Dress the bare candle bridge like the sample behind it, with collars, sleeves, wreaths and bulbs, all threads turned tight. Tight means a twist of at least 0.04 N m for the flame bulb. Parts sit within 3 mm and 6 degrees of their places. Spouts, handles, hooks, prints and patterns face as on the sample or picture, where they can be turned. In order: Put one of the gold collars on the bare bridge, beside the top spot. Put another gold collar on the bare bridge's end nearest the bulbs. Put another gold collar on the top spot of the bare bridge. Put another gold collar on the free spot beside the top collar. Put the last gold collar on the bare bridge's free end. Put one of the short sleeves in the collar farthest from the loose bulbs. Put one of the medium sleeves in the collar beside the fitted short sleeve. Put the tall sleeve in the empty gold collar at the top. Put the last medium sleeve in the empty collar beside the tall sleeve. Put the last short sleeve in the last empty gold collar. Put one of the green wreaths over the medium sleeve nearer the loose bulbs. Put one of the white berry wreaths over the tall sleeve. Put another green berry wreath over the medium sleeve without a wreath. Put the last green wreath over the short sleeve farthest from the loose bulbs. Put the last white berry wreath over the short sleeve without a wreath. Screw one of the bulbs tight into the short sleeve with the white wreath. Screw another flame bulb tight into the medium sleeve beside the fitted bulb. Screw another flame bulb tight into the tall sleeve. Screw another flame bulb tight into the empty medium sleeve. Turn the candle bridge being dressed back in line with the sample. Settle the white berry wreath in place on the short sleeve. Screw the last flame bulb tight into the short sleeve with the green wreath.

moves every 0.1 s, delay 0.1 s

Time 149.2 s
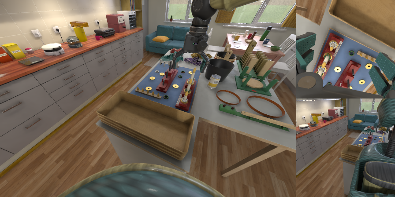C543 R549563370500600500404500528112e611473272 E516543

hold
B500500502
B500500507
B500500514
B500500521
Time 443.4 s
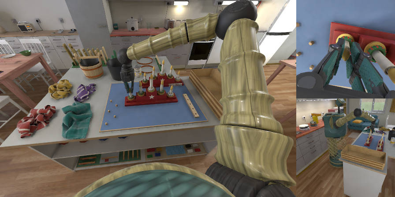C543 R470618400500600500599500490015e577517367 E480543

R498501499500555500500e487480491
R498501499500555500500
R498501499500557501500
R498501499500558501500e481477487
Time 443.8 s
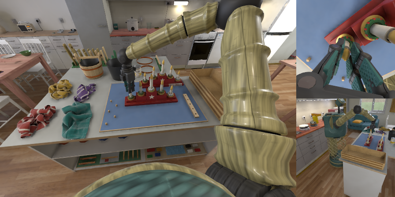C543 R470618400500600500561500421015e571508363 E480543

R497501499500558500500
R497501500500558500500e476477485
R497501500500559500500
R497502500500560500500
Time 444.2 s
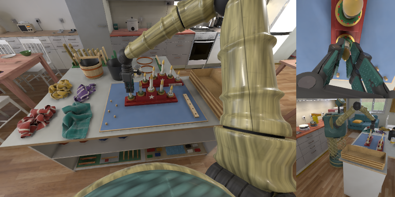C543 R470618400500600500480500402015e563498357 E480543

R498502500500561500500e467475479
R498502501500561500500
R498502501500561500500
R498502501500561500500e460480476
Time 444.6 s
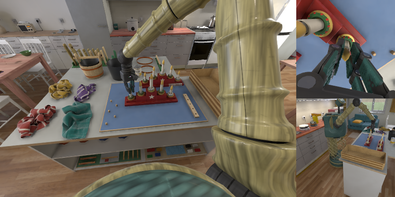C543 R470618400500600500411500454015e550487348 E480543

R498502501500561500500
R499502501500561500500e458485476
R499502501500561500500
R499502501500561499500e456491474
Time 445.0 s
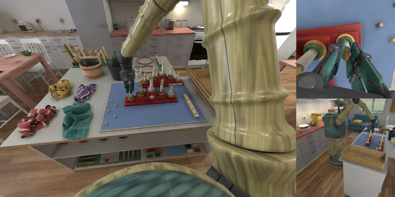C543 R470618400500600499408500540015e533480337 E480543

R500502501501561499500
R500502501501559499500
R500502501500551499500e461499479
R501502501500540499500
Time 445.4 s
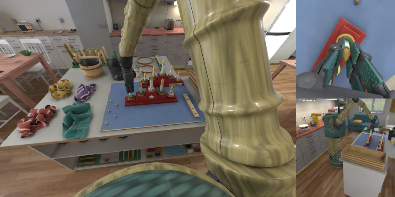C543 R470618400500600500471500596015e515476326 E480543

R501501501500523500500
hold
R501501500500502499500
hold
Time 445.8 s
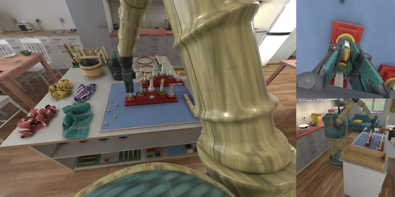C543 R470618400499600500498500600015e508476322 E480543

hold
R501501500500500500512
hold
R501501500500500499500
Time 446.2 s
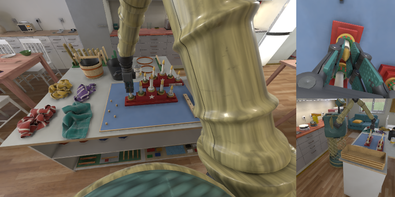C543 R470618400499600500499500600020e507476322 E480543

R499500500
R499500500500497500500
R500500500500485500500
R501500500500470500500
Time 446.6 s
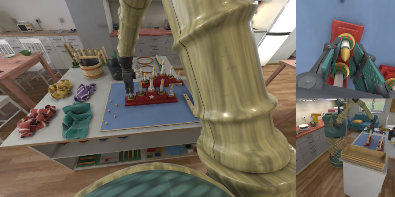C543 R470618400500600500495500600027e507477322 E480543

R500500500500456500500e534500519
R500499499500446500500
R500499500500441500500
R500500500500440500500e544509527
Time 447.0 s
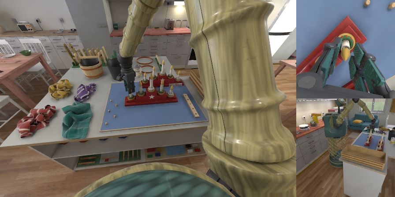C543 R470618400500600500432500573027e520477329 E480543

R499500500500440500500
R500500500500441500500
R500500500500441500500e541517526
R499500499500440500500
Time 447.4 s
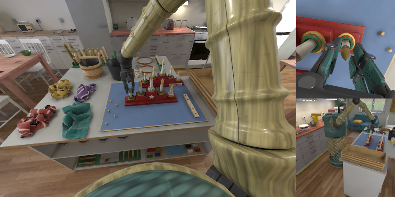C543 R470618400500600500400500493027e537481340 E480543

R500500500500440500500
R500500500500440500500e536524524
R499500499500441500500
R500500500500440500500e532527522
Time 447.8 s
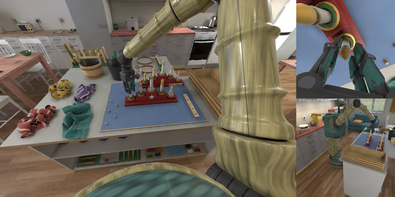C543 R470618400500600500443500418027e554490350 E480543

R500500500500442500500
R500500500500443500500e525527517
R499500499500443500500
R500500500500443500500e520525515
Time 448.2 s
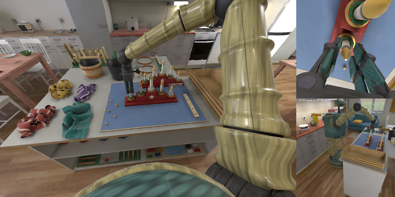C543 R470618400500600500526500403027e566501359 E480543

R500499500500444500500
R500500500500445500500e515523512
R499500499500445500500
R499500499500446500500e512522510
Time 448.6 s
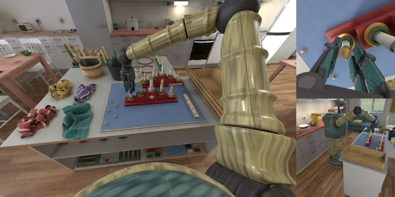C543 R470618400500600500589500454027e573511364 E480543

R500500499500446500500
R500500500500446500500e510520508
R500500500500446500500
R499500500500445500500e508518507
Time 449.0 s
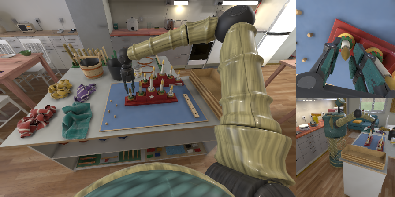C543 R470618400500600500595500532027e578520368 E480543

R499499500501447500500
R500500499500453500500e507515506
R500500499500462500500
R500500500500479500500
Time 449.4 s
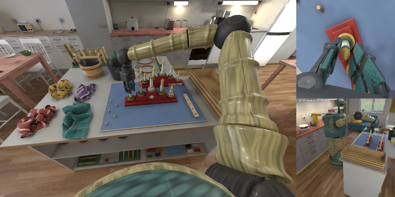C543 R470618400500600500548500588027e581527371 E480543

R500500500500492500500
R499499500500499500500
hold
R500500500500500500484
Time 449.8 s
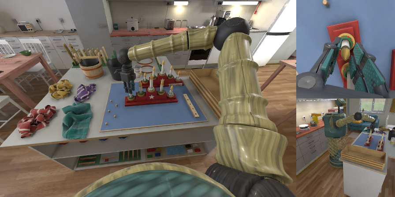C543 R470618400500600500537500593027e582529371 E480543

R500500499500500500500
hold
hold
R500500500500503500500
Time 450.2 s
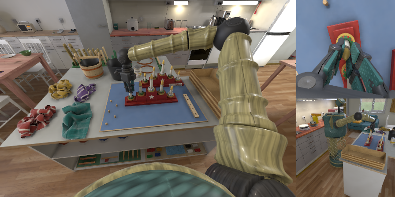C543 R470618400500600500537500593015e582528371 E480543

R500500500500514500495
R500500500500528500500e499493497
R500500500500540500500
R500500499500549500500e494487495
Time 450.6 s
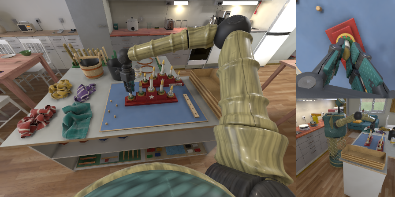C543 R470618400500600500562500579015e581527371 E480543

R499500499500553500500
R499500499500554500500e492483493
R499500499500554500500
R499500499500554500500e491482492
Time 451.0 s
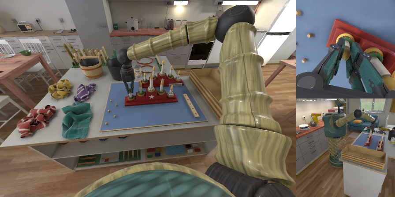C543 R470618400500600500599500512015e578520368 E480543

R499500499500555500500
R499500499500555500500
R499500499500555500500e487479490
R499500499500555500500
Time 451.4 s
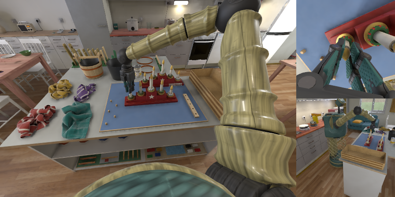C543 R470618400500600500577500436015e573511364 E480543

R499500499500555500500
R499500499500556500500e482477487
R499500499500556500500
R499500500500557500500
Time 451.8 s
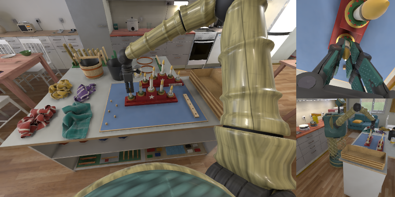C543 R470619400500600500505500400015e566502359 E480543

R499500500500558500500e473476482
R499500500500557499500
R499500500500557500500
R499500500500557500500e467478479
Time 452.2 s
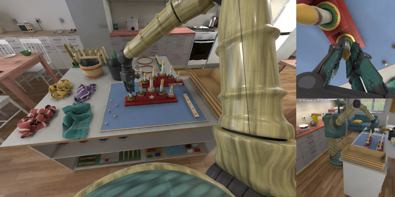C543 R470618400500600500428500430014e555491351 E480543

R499500500500557499500
R499500500500557500500
R499500500500557500500e462484477
R499500500500558500500
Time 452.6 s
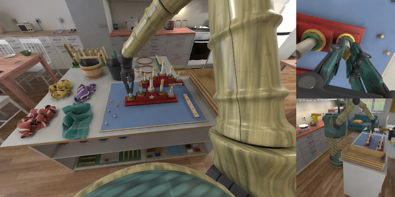C543 R470618400500600500400500509014e540482342 E480543

R499500500500557500500e461489476
R500500500500557500500
R500500500500557499500
R500500500500558499500e456496475
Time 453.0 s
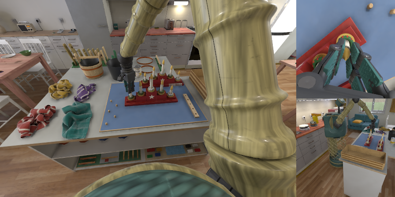C543 R470618400499600500441500581014e524477332 E480543

R500500500500557499500
R500500500500557499500
R500500500500553499500e459504477
R500500500500544499500
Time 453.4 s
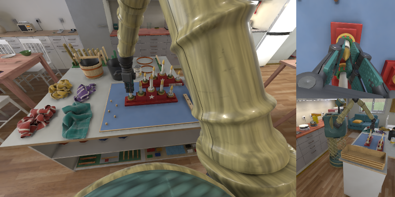C543 R470618400499600500522500598014e506477321 E480543

R500500500500530499500
R500500500500514499500
hold
R500500500500500500500
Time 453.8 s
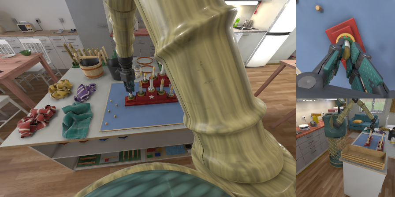C543 R470618400500600500556500583014e496478316 E480543

hold
R500500500500500500512
hold
hold
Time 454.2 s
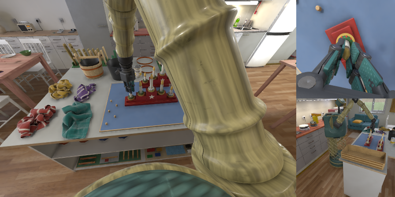C543 R470618400500600500556500583018e495478315 E480543

hold
R500500499500493500500
R500500499500480500500
R500500500500466500500e526495515
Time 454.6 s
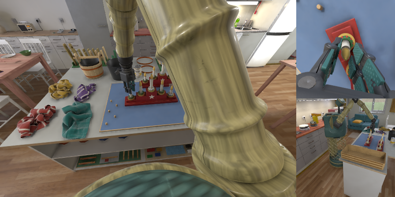C543 R470618400500600500549500587026e496478316 E480543

R500500501500454500500
R500499500500446500500e541497523
R500499500500444500500
R500500500500444500500
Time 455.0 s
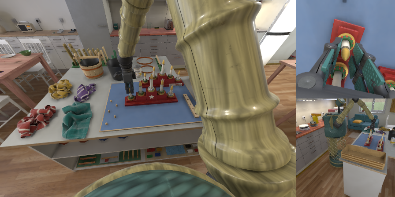C543 R470618400500600500481500598026e510476323 E480543

R500500500500444500500e542505525
R500500499500444500500
R500500500500444500500
R500500500500444500500e541513525
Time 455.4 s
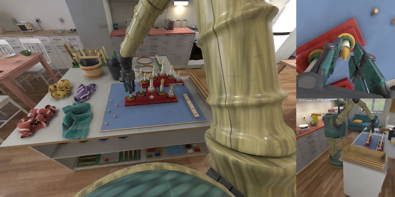C543 R470618400500600500415500552026e527478333 E480543

R499500500500444500500
R500500500499443500500
R500500499500443500500e537519524
R500500499500444500500
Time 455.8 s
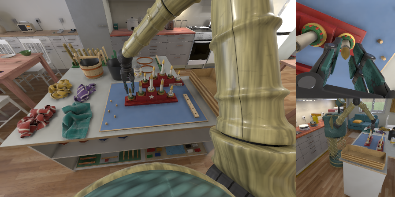C543 R470618400500600500405500470026e543484344 E480543

R500500500500445500500
R499500500500444500500e531525521
R499500499500443500500
R500500500500444500500
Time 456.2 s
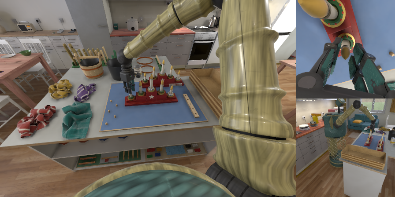C543 R470618400500600500458500409026e558493353 E480543

R500500500500444500500e525526518
R500500500500444500500
R500500500500444500500
R500500499500444500500e517524513
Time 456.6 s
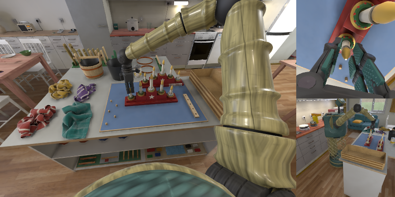C543 R470619400500600500539500408026e568504360 E480543

R499500499500443500500
R500500500500444500500e515524512
R500500500500446500500
R499501499500449500500
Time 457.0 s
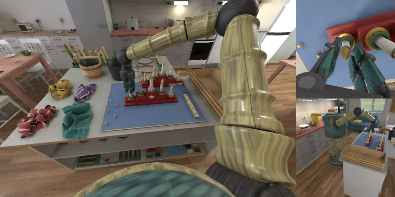C543 R470619400500600500594500467026e575514366 E480543

R499500499500457500500e508516507
R499500500500468500500
R500500500500483500500
hold
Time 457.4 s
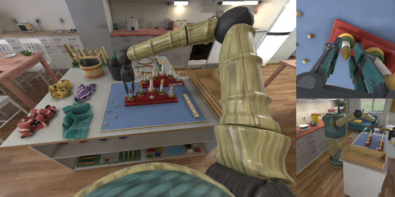C543 R470619400500600500597500523026e578521369 E480543

hold
hold
R500500500500501500485
hold
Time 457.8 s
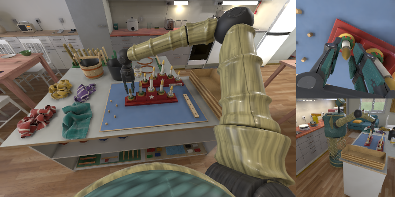C543 R470619400500600500597500524026e578521369 E480543

hold
hold
R500500500500505500500
R500500500500518500496
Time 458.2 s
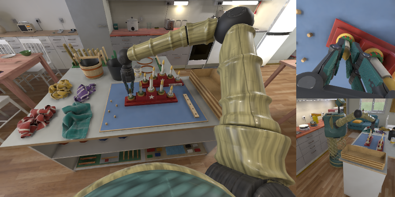C543 R470619400500600500597500523014e578521369 E480543

R500500500500533500505e495490495
R499500499500545500500
R499500499500552500500e490482492
R499500499500554500500
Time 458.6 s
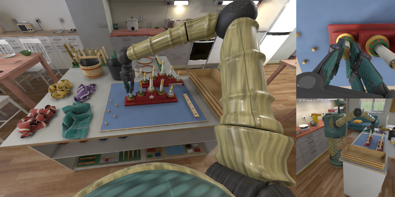C543 R470619400500600500595500470014e576516367 E480543

R499500500500555500500e487480490
R499500500500555500500
R499500500500555500500
R499500500500556500500e482477487
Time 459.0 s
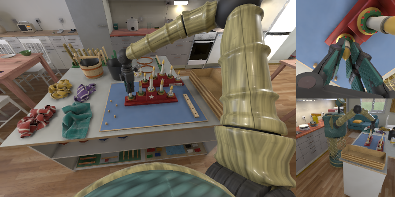C543 R470619400500600500544500410014e570507362 E480543

R499500500500557500500
R499500500500558500500
R499500500500558500500e475475482
R499500500500558500500
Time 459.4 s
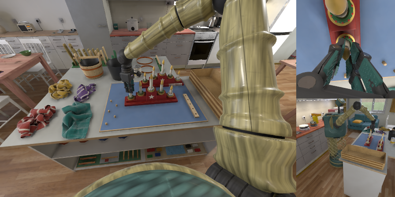C543 R470619400500600500461500408014e561497356 E480543

R500500500500558500500e471477480
R499499500500558500500
R499499500500558500500
R499499500500557500500e464480477
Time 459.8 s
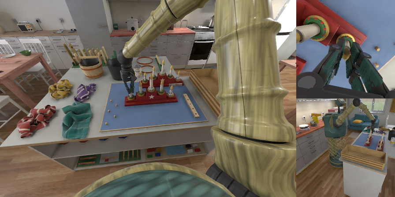C543 R470619400500600500405500469014e549487347 E480543

R500499500500558500500
R500499500500558500500e462485476
R500499500500558500500
R500499500500558500500e459490475
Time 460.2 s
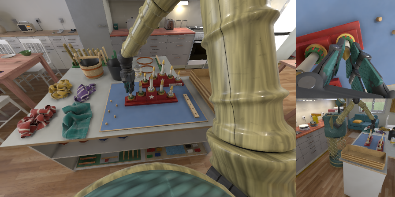C543 R470619400500600500415500552014e533480337 E480543

R500499500500557499500
R500499500500557499500e458496475
R500499500501556499500
R500499499501549499500e464500479
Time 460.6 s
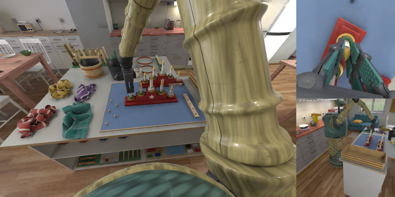C543 R470618400500600500482500598015e515477327 E480543

R500499499500540500500
R500499499500523500500
hold
hold
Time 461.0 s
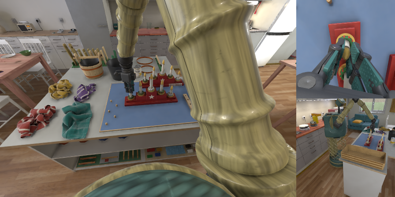C543 R470618400500600500527500596015e504477320 E480543

R500500500500501500490
hold
hold
hold
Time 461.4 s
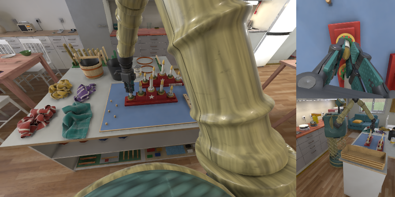C543 R470618400500600500528500596014e504477320 E480543

hold
R500500499500503500500
R500500499500507500500
R500500499500510500500
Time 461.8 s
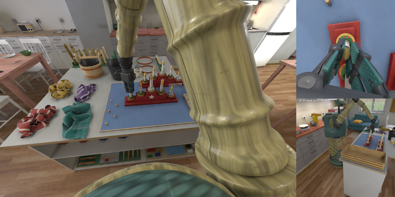C543 R470618400500600500531500595014e503477320 E480543

R500500499500512500500
R500500500500509500500
hold
hold
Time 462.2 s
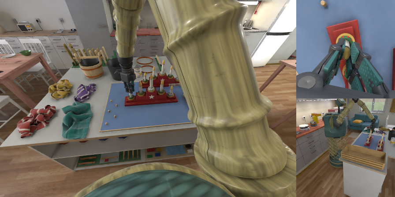C543 R470618400500600500541500591013e501477319 E480543

R500500499500502500540
R500500499500502499540
R500500500500502499540
R500499500500501500533
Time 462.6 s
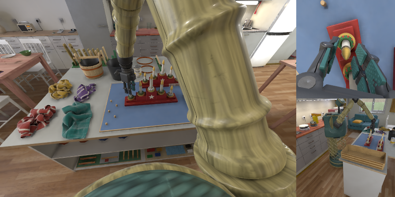C543 R470619400500600500542500591050e500477318 E480543

hold
hold
R499496500
R499488500
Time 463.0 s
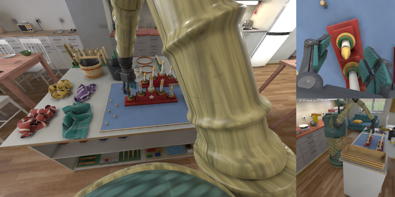C543 R470618400500600500542500591070e500477318 E480543

R500478498500499500500
R501470494500498500500
R502467488500497500500
R502469482500497500500
